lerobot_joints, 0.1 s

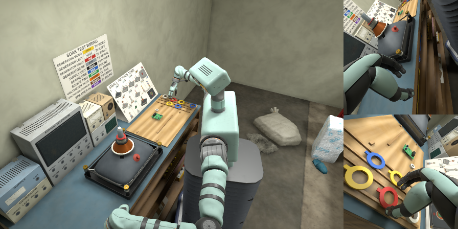R joints 11 68 13 52 138 -114 -61, 356 -617 829, 0 0 -100, 45 89 0, 50, tips 13 8 105, 20 70 105, 6 71 106. L joints -8 89 16 95 150 -90 -44, 378 464 954, -1 0 -100, -37 93 0, 36, tips 13 -15 104, 20 -63 106, 6 -64 105. Torso joints 223. Base. Camera 133 874 1868, 12 -77 -63, -99 -16 0
{"right_j1.pos": 11.1, "right_j2.pos": 68.2, "right_j3.pos": 12.8, "right_j4.pos": 52.3, "right_j5.pos": 138.1, "right_j6.pos": -114.5, "right_j7.pos": -60.8, "right_grip.pos": 62, "right_thumb_x.pos": 12.7, "right_thumb_y.pos": 7.9, "right_thumb_z.pos": 104.6, "right_index_x.pos": 19.8, "right_index_y.pos": 70.2, "right_index_z.pos": 105.2, "right_middle_x.pos": 5.6, "right_middle_y.pos": 70.8, "right_middle_z.pos": 105.6, "left_j1.pos": -8.3, "left_j2.pos": 88.8, "left_j3.pos": 15.9, "left_j4.pos": 95.2, "left_j5.pos": 150.4, "left_j6.pos": -90.0, "left_j7.pos": -43.5, "left_grip.pos": 45, "left_thumb_x.pos": 12.9, "left_thumb_y.pos": -14.8, "left_thumb_z.pos": 104.4, "left_index_x.pos": 20.0, "left_index_y.pos": -63.2, "left_index_z.pos": 105.6, "left_middle_x.pos": 5.5, "left_middle_y.pos": -63.8, "left_middle_z.pos": 105.4, "t1.pos": 223.5, "forward.pos": 0.0, "left.pos": 0.0, "turn_left.pos": 0.0}

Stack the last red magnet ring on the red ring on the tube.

{"right_j1.pos": 11.2, "right_j2.pos": 67.8, "right_j3.pos": 12.7, "right_j4.pos": 52.0, "right_j5.pos": 137.6, "right_j6.pos": -114.3, "right_j7.pos": -61.2, "right_grip.pos": 62, "right_thumb_x.pos": 12.5, "right_thumb_y.pos": 8.2, "right_thumb_z.pos": 104.6, "right_index_x.pos": 19.8, "right_index_y.pos": 70.2, "right_index_z.pos": 105.2, "right_middle_x.pos": 5.6, "right_middle_y.pos": 70.9, "right_middle_z.pos": 105.6, "left_j1.pos": -8.2, "left_j2.pos": 88.8, "left_j3.pos": 15.9, "left_j4.pos": 95.2, "left_j5.pos": 150.4, "left_j6.pos": -90.0, "left_j7.pos": -43.5, "left_grip.pos": 45, "left_thumb_x.pos": 13.1, "left_thumb_y.pos": -14.5, "left_thumb_z.pos": 104.4, "left_index_x.pos": 20.0, "left_index_y.pos": -63.3, "left_index_z.pos": 105.6, "left_middle_x.pos": 5.5, "left_middle_y.pos": -63.9, "left_middle_z.pos": 105.4, "t1.pos": 223.5, "forward.pos": 0.0, "left.pos": 0.0, "turn_left.pos": 0.0}
